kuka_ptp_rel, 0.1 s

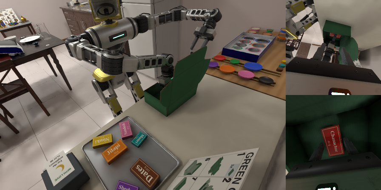R joints 88 -3 -106 82 -100 73 -91, 425 89 38, 17 0 -99, -1 -100 0, 64. L joints 90 81 -85 90 -45 87 -80, 404 339 218, 0 -71 -70, 100 -1 0, 50. Torso joints 364. Base. Camera 864 -435 604, -62 45 -64, 65 75 -10

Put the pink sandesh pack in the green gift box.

R: PTP_REL {A1 2.25, A2 1.33, A3 1.78, A4 1.62, A5 1.82, A6 1.85, A7 -0.40}
L: PTP_REL {A1 0.00, A2 -0.05, A3 -0.01, A4 -0.05, A5 -0.01, A6 0.01, A7 0.01}
